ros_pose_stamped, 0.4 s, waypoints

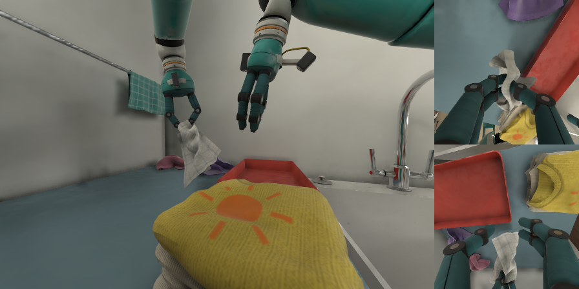R 497 -95 187, 18 14 -97, -86 50 -9, 40, tips 0 -29 146, 12 28 147, -12 28 147. L 610 63 186, 5 -16 -99, 6 -98 16, 0, tips 0 8 144, 12 -3 147, -12 -3 146. Base. Head -3 3. Camera 194 -5 156, 100 -5 -5, -5 -100 0
right_pose: {position: {x: 0.4972, y: -0.0949, z: 0.1871}, orientation: {x: -0.501, y: 0.858, z: 0.016, w: 0.113}}
right_gripper: {position: 0.0402}
right_thumb: {thumb_x: 0.0000, thumb_y: -0.0292, thumb_z: 0.1458}
right_index: {index_x: 0.0115, index_y: 0.0282, index_z: 0.1468}
right_middle: {middle_x: -0.0115, middle_y: 0.0280, middle_z: 0.1466}
left_pose: {position: {x: 0.6097, y: 0.0635, z: 0.1857}, orientation: {x: 0.996, y: 0.031, z: 0.024, w: 0.081}}
left_gripper: {position: 0.0000}
left_thumb: {thumb_x: 0.0000, thumb_y: 0.0082, thumb_z: 0.1440}
left_index: {index_x: 0.0115, index_y: -0.0034, index_z: 0.1465}
left_middle: {middle_x: -0.0115, middle_y: -0.0029, middle_z: 0.1457}
base: {forward: 0.0000, left: 0.0000, turn_left: 0.000}
head: {pan: -0.051, tilt: 0.050}

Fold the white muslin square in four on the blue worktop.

right_pose: {position: {x: 0.4966, y: -0.0958, z: 0.1883}, orientation: {x: -0.501, y: 0.858, z: 0.016, w: 0.113}}
right_gripper: {position: 0.0405}
right_thumb: {thumb_x: 0.0000, thumb_y: -0.0293, thumb_z: 0.1457}
right_index: {index_x: 0.0115, index_y: 0.0283, index_z: 0.1468}
right_middle: {middle_x: -0.0115, middle_y: 0.0284, middle_z: 0.1465}
left_pose: {position: {x: 0.6075, y: 0.0937, z: 0.1500}, orientation: {x: 0.993, y: 0.029, z: 0.006, w: 0.115}}
left_gripper: {position: 0.0002}
left_thumb: {thumb_x: 0.0000, thumb_y: -0.0184, thumb_z: 0.1271}
left_index: {index_x: 0.0115, index_y: 0.0198, index_z: 0.1330}
left_middle: {middle_x: -0.0115, middle_y: 0.0180, middle_z: 0.1336}
head: {pan: -0.049, tilt: 0.051}
